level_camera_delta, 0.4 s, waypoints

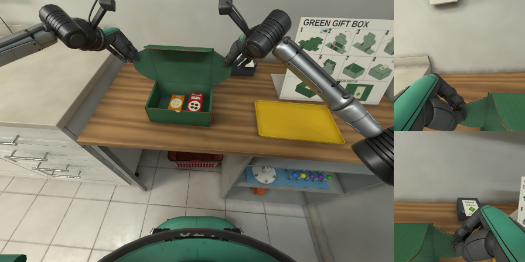R 101 284 483, -38 86 33, 48 -12 87, 0, tips 15 38 125, 20 50 125, 5 52 124, -13 51 123, -28 49 109. L -211 283 516, 45 85 27, 31 13 -94, 0, tips 15 -40 124, 20 -52 126, 4 -54 125, -13 -50 122, -27 -49 110. Base. Head 0 49. Camera 481, 0 82 57, 100 0 0

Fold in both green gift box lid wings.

R487502484493531517501t502522492i499491496m500498499r501495498l500499500 L510503482488470484500t502483494i499510496m500504498r501504499l500500500 B500500500
